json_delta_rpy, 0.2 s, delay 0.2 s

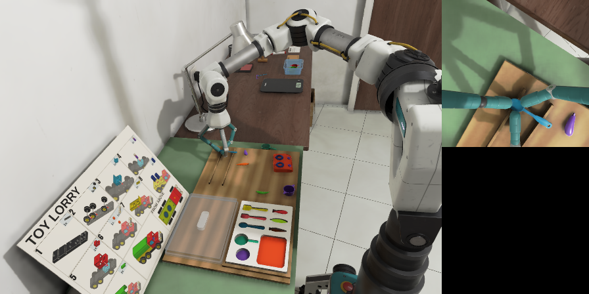R 590 -246 0, 0 1 -100, -100 -6 0, 14, tips 0 -12 167, 13 7 167, -12 6 168. Camera 255 610 699, 30 -76 -58, -95 -30 -9

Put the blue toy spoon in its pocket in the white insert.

{"arm": {"position": {"x": -6.9, "y": 15.8, "z": 20.0}, "rotation": {"roll": 1.1, "pitch": -5.5, "yaw": 0.4}, "grip": 0.00}}
